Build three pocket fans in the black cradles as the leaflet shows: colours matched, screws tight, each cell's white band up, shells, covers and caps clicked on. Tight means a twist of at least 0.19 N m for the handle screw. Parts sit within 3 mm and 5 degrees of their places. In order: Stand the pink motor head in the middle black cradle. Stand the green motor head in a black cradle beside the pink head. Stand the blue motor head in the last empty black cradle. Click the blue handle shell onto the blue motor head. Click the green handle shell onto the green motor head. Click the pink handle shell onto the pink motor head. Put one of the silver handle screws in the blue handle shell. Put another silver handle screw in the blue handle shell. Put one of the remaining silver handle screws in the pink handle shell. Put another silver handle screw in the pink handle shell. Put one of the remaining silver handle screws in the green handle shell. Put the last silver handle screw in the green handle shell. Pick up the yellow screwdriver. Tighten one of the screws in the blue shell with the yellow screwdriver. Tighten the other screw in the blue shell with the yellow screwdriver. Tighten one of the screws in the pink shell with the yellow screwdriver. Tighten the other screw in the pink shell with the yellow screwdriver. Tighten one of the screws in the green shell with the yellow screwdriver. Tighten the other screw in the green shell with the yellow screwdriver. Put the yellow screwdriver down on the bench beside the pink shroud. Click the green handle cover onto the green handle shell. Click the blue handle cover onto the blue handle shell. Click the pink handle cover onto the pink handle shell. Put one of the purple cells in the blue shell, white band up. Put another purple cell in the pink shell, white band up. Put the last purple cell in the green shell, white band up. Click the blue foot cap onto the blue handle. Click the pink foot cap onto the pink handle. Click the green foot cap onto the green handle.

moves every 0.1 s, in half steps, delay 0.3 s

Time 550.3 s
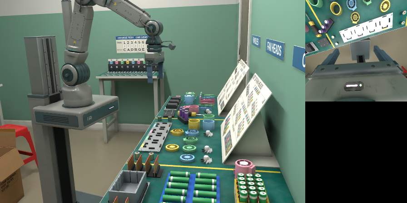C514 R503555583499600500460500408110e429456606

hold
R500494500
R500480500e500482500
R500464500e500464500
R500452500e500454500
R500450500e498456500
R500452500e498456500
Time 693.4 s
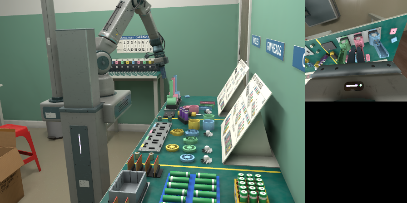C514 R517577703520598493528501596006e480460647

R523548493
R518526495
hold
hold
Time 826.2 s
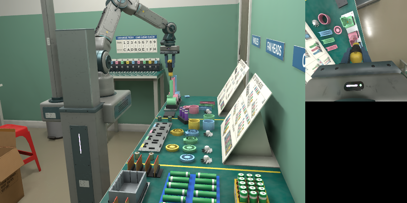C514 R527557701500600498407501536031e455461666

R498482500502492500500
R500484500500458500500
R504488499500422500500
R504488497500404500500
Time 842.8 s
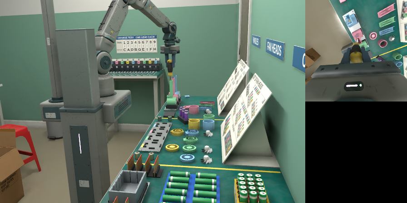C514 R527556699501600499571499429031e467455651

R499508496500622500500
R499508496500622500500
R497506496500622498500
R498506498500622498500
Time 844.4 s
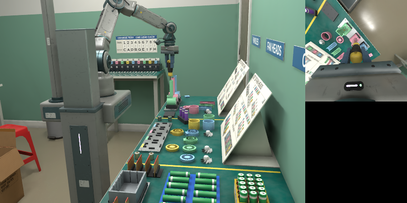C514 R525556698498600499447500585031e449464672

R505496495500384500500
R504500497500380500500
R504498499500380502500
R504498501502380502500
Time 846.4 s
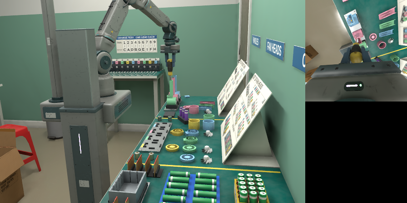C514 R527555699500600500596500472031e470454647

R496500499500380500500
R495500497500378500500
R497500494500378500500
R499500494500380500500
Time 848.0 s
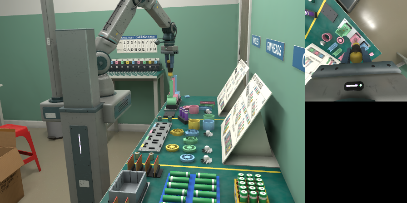C514 R525556698499600499441500581031e482456635

R500506500500510500500
R498506502500548500500
R499506504500592500500
R499506504500616500500
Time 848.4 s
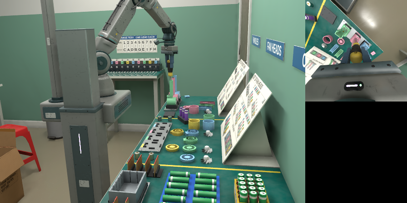C514 R525556698499600499443500582031e481456635

R499506504500622500500
R501506504500622500500
R501506506500622500500
R503506506500622500500
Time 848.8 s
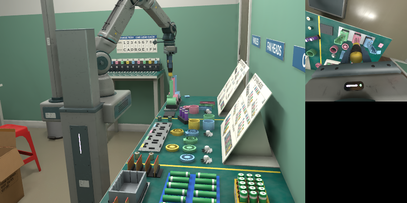C514 R525556698499600499503501600031e477455639

R503506504500622500500
R505506503500622500500
R504506501500622500500
R504506501500622500500
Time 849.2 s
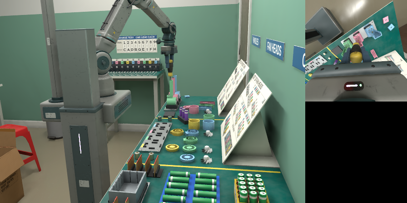C514 R526556699500600500577500564031e473454643

R504506499500622500500
R504506499500622500500
R504506499500622500500
R504506497500622500500
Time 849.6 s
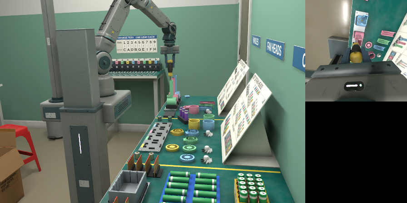C514 R526556699500600500599500483031e469455648

R504506497500622500500
R501506496500622500500
R499506496500622500500
R499506496500622500500
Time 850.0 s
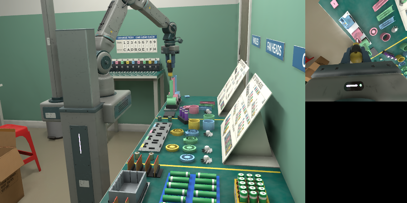C514 R527556699501600499552499415031e466456652

R499508496500622500500
R498508498500622500500
R496508499500622498500
R496508499500622498500
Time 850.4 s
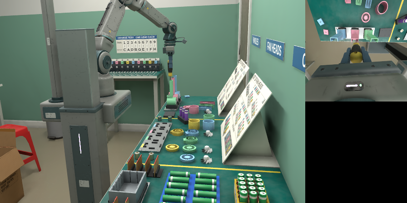C514 R527556698500600499470499405031e462457657

R496508499500622500500
R496508501500622500500
R496508501500622500500
R494508503500622498500
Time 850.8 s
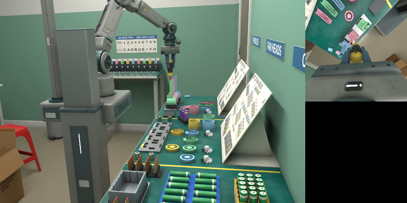C514 R527556697500600498408499460031e457459662

R496508503500622498500
R497508505498622500500
R497506505500616500500
R498498502500576498500
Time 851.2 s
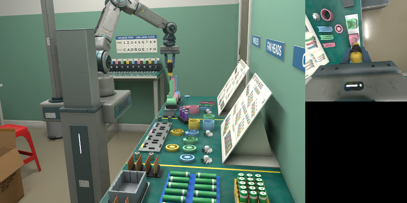C514 R526556697499600499410500543031e452462668

R498490502500524498500
R502488500500462500500
R502490498500414502500
R503496495500390502500
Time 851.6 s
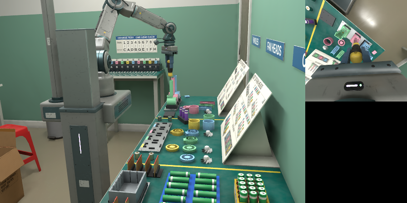C514 R525556698499600499453501588031e448465672

R506500497500386500500
R506500499502386500500
R504500501502386500500
R504498501502386500500
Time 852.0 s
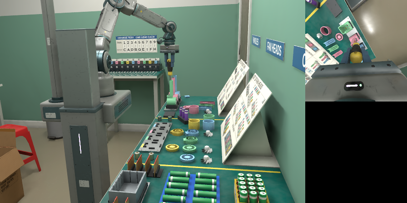C514 R526555697499600498411500545031e453461666

R504500501500386500500
R504500501500386500500
R502500502500386500500
R503498504500386500500
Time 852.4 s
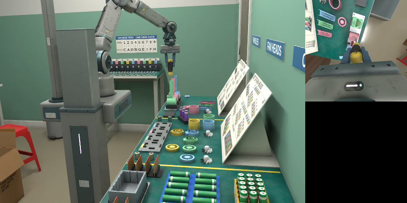C514 R527555698500600498406500465031e457458661

R501498504500384500500
R501500504500384500500
R501500504500386500500
R499500504500386500500
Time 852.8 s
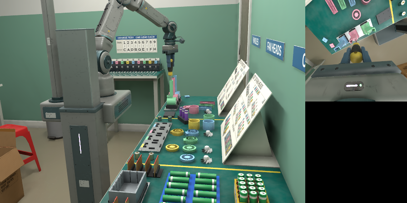C514 R527555698501600499463499407031e462456656

R499500504500386502500
R496500503500386502500
R496500503500386500500
R496500501500386500500
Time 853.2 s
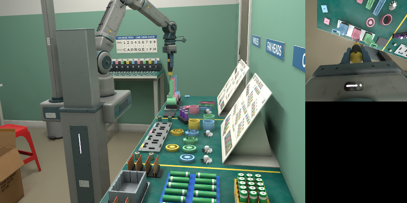C514 R527555699501600500543499410031e466455651

R496500501500386500500
R496500501500386500500
R496500499500384500500
R496498499500384500500
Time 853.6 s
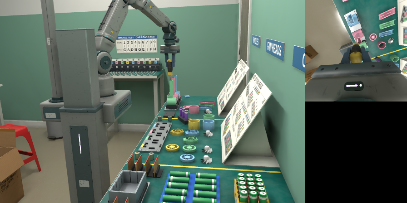C514 R527555700500600500596500471031e470454647

R496500499500394500500
R498506498500432500500
R498512498500476500500
R500510500500512500500
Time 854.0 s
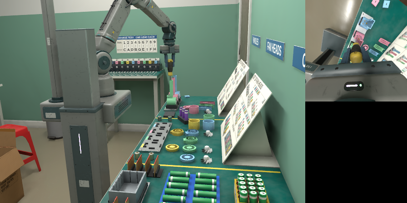C514 R526555699500600500586501551031e473454643

R500506502500538500500
R502506502500572502500
R504506501500600500500
R504506501500616500500
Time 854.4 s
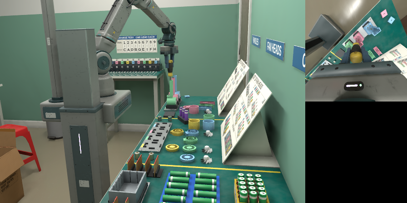C514 R525557699500600500579500562031e474454643

R504506501500620500500
R504506501500620500500
R504506499500618500500
R504506497500618500500
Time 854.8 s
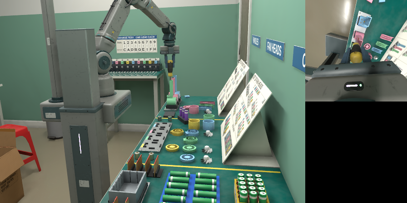C514 R526557699500600500600500496031e470455647

R504506497500620500500
R502506498500620500500
R502506498500620500500
R499506496500618500500
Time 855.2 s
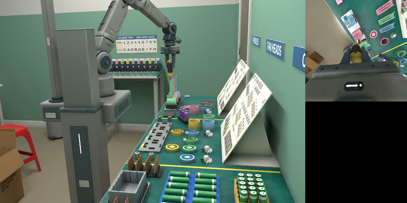C514 R527557699500600500565499424031e466455652

R499506496500618500500
R497506496500620498500e474510532
R498506498500620498500
R498506498500620498500
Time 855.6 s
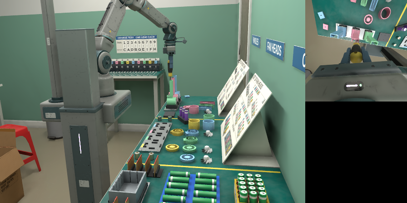C514 R527557698500600499487499401031e462456656

R498506498500620500500
R496508499500618500500
R496508501500618498500
R494508501500620498500
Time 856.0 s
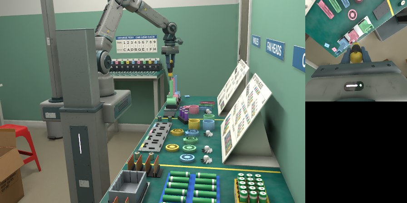C514 R527557697500600498417499444031e457459662

R496506503500612500500
R498506502500572500500
R500506502500530500500
hold
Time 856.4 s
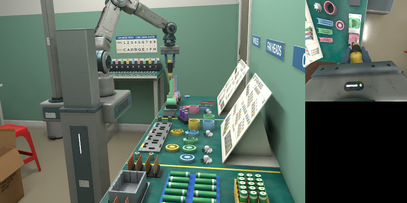C514 R526557697499600498403499524031e453461667

R500508502500508500500
hold
hold
R502506500500492500500
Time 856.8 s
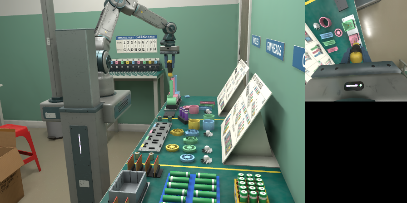C514 R526556697499600498409499542031e452462668

R502504500500478500500
R502498500500484500500
R500492500
R500484500
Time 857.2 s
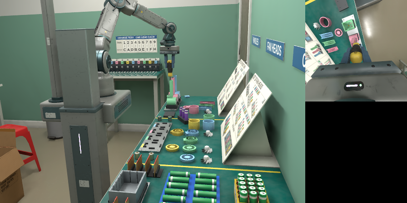C514 R526556697499600498407500536031e452462668

R500480500502492500500
R498478498502458500500
R493478493500422500500
R491480479500404500500
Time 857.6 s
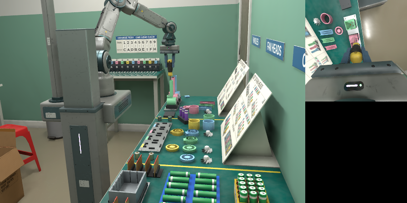C514 R526554697499600498405500531031e452461666

R491486467500400500500
R492492459500400502500
R492494457500400502500
R492494459500400500500
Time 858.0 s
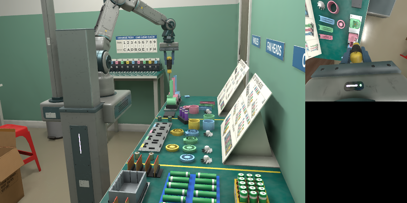C514 R525551695500600498403500477031e453455658

R494494460500400500500
R499496466500400500500
R506500473500406500500
R506500485500440500500
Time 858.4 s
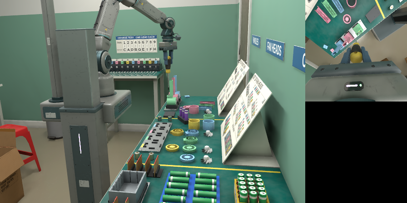C514 R523549686500600499443499418031e455449648

hold
R500500500500496500500
R500500500
hold
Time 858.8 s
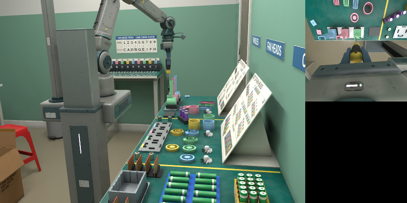C514 R524549681501600499493499400031e456448643

hold
R500508500
R500518500498498500500
R502524500
R502524502500498500500
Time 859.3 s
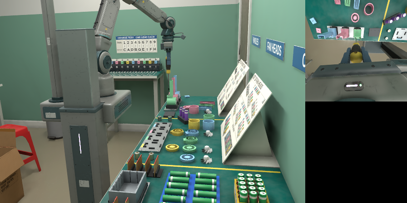C514 R524549681501600499493499400031e457448643

R500522500
R500516500500504500500
R500510498500518500500
R500508498500538500500
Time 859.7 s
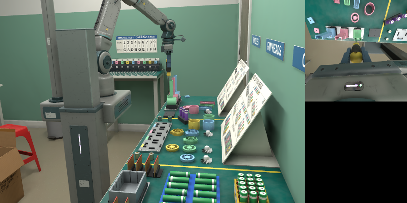C514 R524554681501600499495499400031e458449646

R499508496500572500500
R497506496500602500500
R495506497498616498500
R495506497498620500500
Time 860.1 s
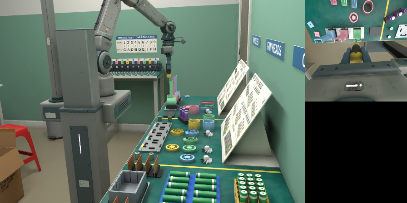C514 R524556681500600499475499403031e458450647

R495506497498622500500
R495506497498622500500e475516540
R494506499498622500500
R494506501498622500500
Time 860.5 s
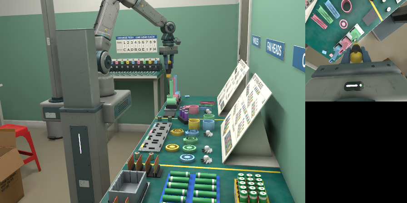C514 R523556680500600498412499452031e454452652

R494506501498622500500
R494508503498622500500
R494508503498622500500
R494506503498614500500e471536553
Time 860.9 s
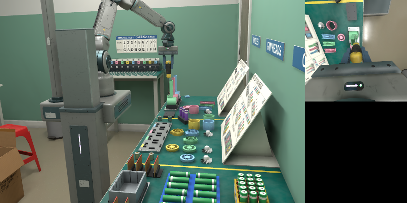C514 R523555680499600499406499535031e449455660

R496498503498574500500e474532544
R498490502498522500500
R500490500498460500500e501494494
R501492496500414502500e514480474
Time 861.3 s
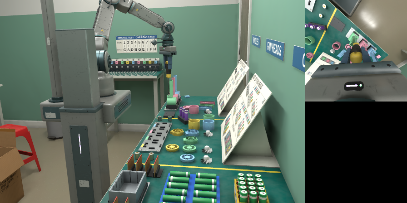C514 R522555680498600500461499592031e443461669

R503498495500392502500e526468456
R506498497502386500500
R506498497502386500500
R504500497500386500500
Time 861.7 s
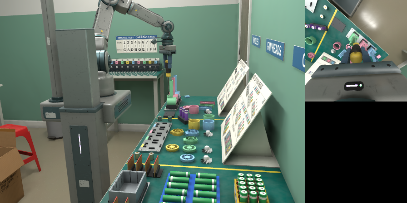C514 R522554680498600498431500572031e446457664

R504500501500386500500
R504498501500386500500
R504498501502386500500
R502500502500386502500
